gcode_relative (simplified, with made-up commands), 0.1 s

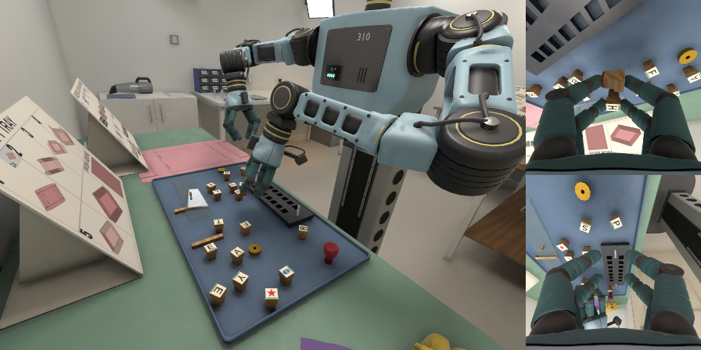R 334 -181 152, 0 34 -94, -100 0 0, 30, tips 19 -23 131, 19 23 131, -19 23 131, -19 -23 131. L 420 34 92, 30 -17 -94, 50 87 0, 21, tips 19 18 130, 19 -19 130, -19 -15 129, -19 15 129. Base. Camera 671 471 374, -49 -75 -44, -85 52 6

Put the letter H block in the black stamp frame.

T1 G91 G1 X0.0 Y0.0 Z0.0 A0.0 B0.0 C0.0 S29.8
T2 G91 G1 X-0.2 Y20.2 Z-2.9 A0.0 B0.0 C0.0 S7.0
